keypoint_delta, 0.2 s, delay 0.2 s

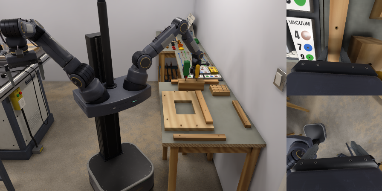R -511 408 875, 0 100 0, -83 0 -55, 110. L 399 787 1608, 0 100 1, -4 1 -100, 38. Base. Camera 810, -1 49 87, 100 2 0

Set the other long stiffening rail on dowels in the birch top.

R500500500 L499443500500500511501500491
